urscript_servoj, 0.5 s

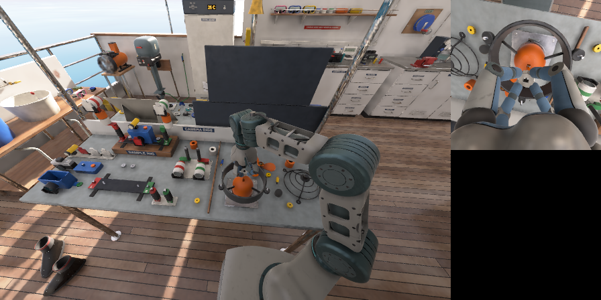R joints 47 -101 20 87 21 76 -25, 440 157 196, 2 -11 -99, 53 85 -8, 29, tips 0 -23 157, 23 0 157, 0 24 157, -24 0 157. Torso joints 582. Base. Head 9 45. Camera 20 176 736, 70 11 -71, 16 -99 0
servoj([0.8282, -1.7636, 0.3549, 1.5241, 0.3690, 1.3245, -0.4373])
rq_move(210)
set_thumb([0.000, -0.023, 0.157])
set_index([0.023, 0.000, 0.157])
set_middle([0.000, 0.024, 0.157])
set_ring([-0.024, 0.000, 0.157])
set_torso([0.582])
set_base([0.000, 0.000, 0.0000])
set_head([0.1620, 0.7850])

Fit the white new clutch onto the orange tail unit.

servoj([0.8684, -1.7859, 0.3990, 1.5603, 0.2832, 1.2459, -0.3669])
rq_move(233)
set_thumb([0.000, -0.009, 0.150])
set_index([0.002, 0.000, 0.146])
set_middle([0.000, 0.001, 0.145])
set_ring([-0.002, 0.000, 0.146])
set_base([0.000, 0.000, -0.0003])
